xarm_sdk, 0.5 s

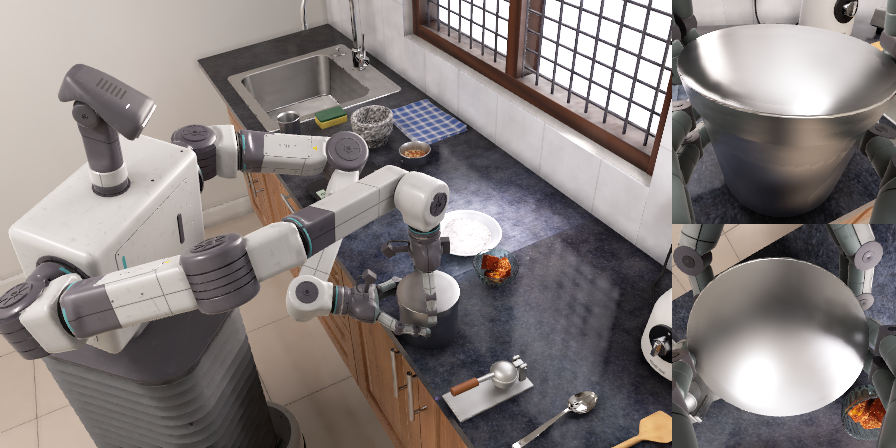R 632 151 107, 1 0 -100, -37 93 -1, 119, tips 0 -74 145, 12 62 147, -12 62 147. L 616 141 64, 90 35 -26, 37 -93 1, 108, tips 0 63 147, 12 -62 148, -12 -61 148. Camera 868 -697 995, -35 71 -62, 93 35 -12
right.set_servo_cartesian([632.2, 151.0, 107.5, -179.6, 0.6, -158.4])
right.set_gripper_position(802)
right.move_thumb(0.0, -74.3, 145.0)
right.move_index(11.5, 61.8, 146.6)
right.move_middle(-11.5, 61.9, 146.5)
left.set_servo_cartesian([615.5, 140.7, 63.8, 178.5, -74.8, 23.0])
left.set_gripper_position(725)
left.move_thumb(0.0, 63.5, 147.0)
left.move_index(11.5, -61.6, 147.7)
left.move_middle(-11.5, -60.7, 148.1)

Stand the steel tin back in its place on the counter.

right.set_servo_cartesian([633.6, 151.1, 114.3, -179.9, 0.0, -158.3])
right.set_gripper_position(701)
right.move_thumb(0.0, -29.2, 150.8)
right.move_index(11.5, 27.1, 147.5)
right.move_middle(-11.5, 28.0, 147.1)
left.set_servo_cartesian([616.8, 140.8, 65.3, 178.9, -74.9, 22.6])
left.set_gripper_position(626)
left.move_thumb(0.0, 23.4, 146.0)
left.move_index(11.5, -26.7, 148.7)
left.move_middle(-11.5, -30.8, 149.0)
